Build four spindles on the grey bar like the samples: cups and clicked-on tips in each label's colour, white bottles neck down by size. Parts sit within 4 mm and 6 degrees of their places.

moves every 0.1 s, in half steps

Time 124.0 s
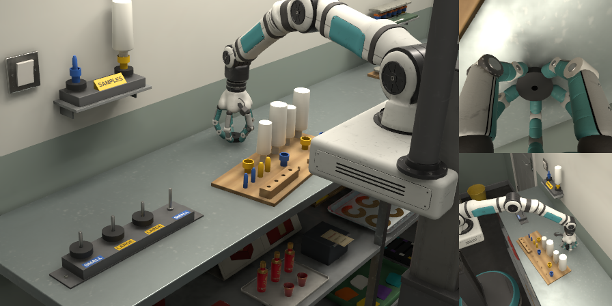C525 R510713735500600500423500564043t500470646i525491646m517523646r483524646l472491646e554599660

R488442456
R479444429
R474454412t500520490
R471466405
R469474401
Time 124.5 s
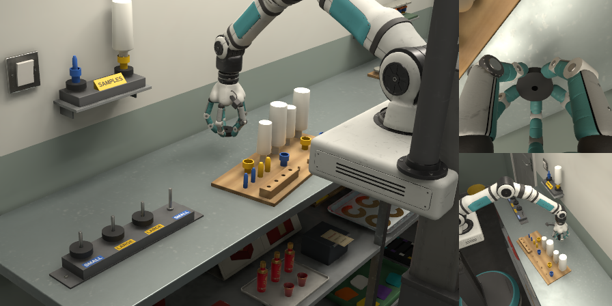C525 R503701714500600501423499564042t500471646i525491646m517523646r484525646l472492646e551577650

R470478400
R472478401
R471478403
R469478401
R469480401i475510485r515475485
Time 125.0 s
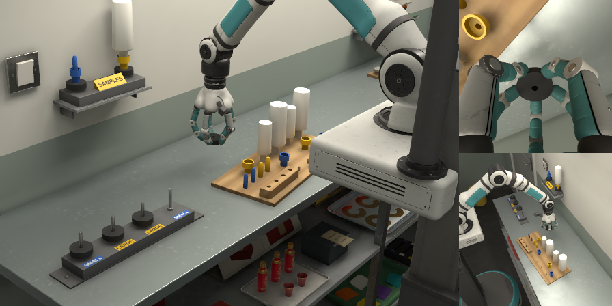C525 R494696686500600501423499564042t500471646i525491646m517523646r484525646l472492646e546562636

R471480403
R471478403
R471478403
R472480401
R471480403
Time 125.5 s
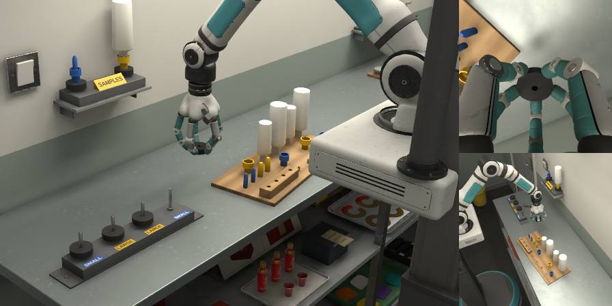C525 R485691659500600501423499564042t500471646i525491646m517523646r483524646l472491646e543553622

R471478403
R471478403
R471478403
R472482404
R472486404
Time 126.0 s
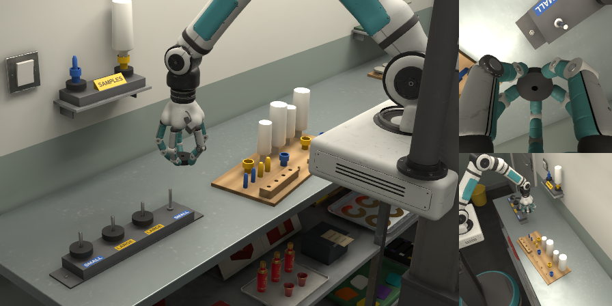C525 R476686631500600501423499564042t500471646i525491646m517523646r483524646l472491646e541548607

R472498408
R474510418
R485528444
R493538470
R500528487
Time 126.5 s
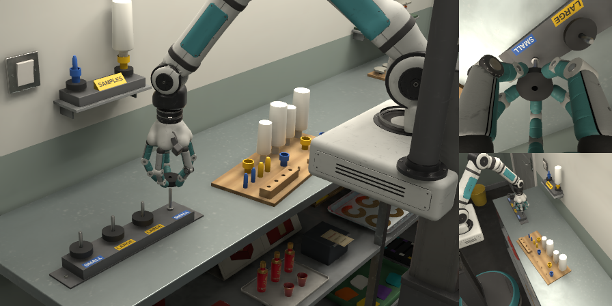C525 R471692615500600500423500564042t500471646i525491646m517523646r483524646l472491646e535551599

R502512497i475511485m484476484r514475485l528508484
hold
hold
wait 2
R503498502
R505498504
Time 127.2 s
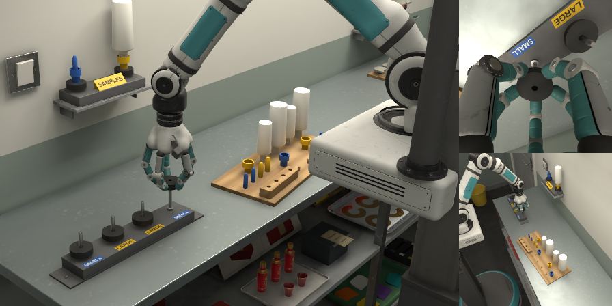C525 R471693615500600500423500564043t500471646i525492646m516524646r483524646l472491646e534552599

hold
hold
hold
R502500501
R501504498
R501508498
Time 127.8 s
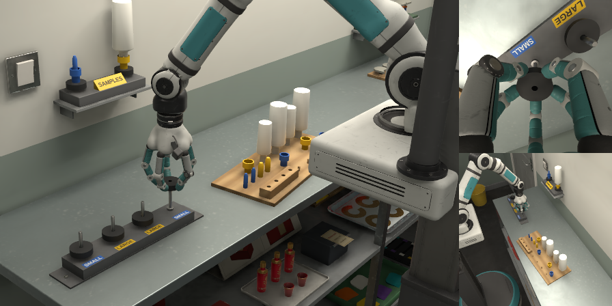C525 R471694615500600500423500564043t500471646i525492646m516524646r483524646l472491646e534552600

R503508500t500521489i476510485m485475484
R503510500
R503510500
R503508500
R502508501
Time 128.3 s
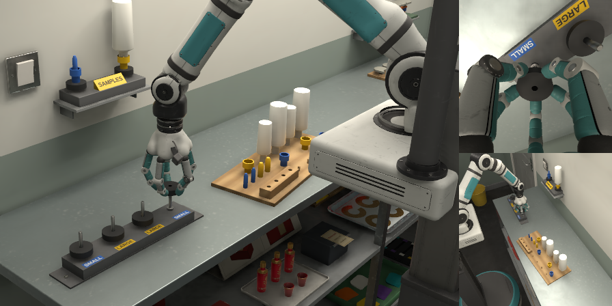C525 R471697615500600500423500564042t500471646i525492645m516523646r483524646l472491646e533554600

R502508501
R503508500
R504510501
R504510501
R503508500
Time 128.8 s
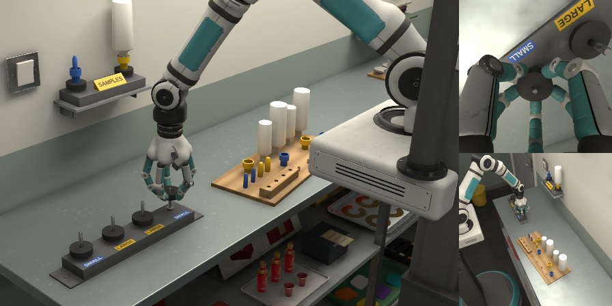C525 R471700615500600500423500564042t500471646i525492645m516523646r483524646l472491646e531556600

R503508500
R503508500
R502510501
R503510500
R503508500
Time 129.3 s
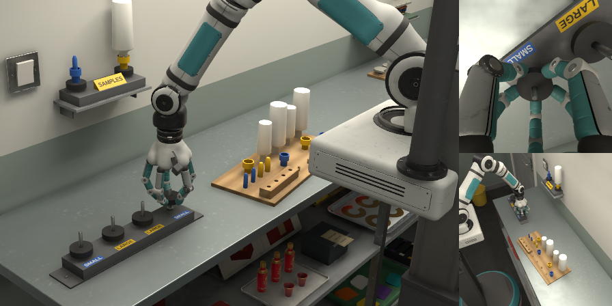C525 R471704615500600500423500564042t500471646i525492645m516523646r483524646l472491646e529558601

R503508500
R504508501
R503508500
R502510501
R502510501
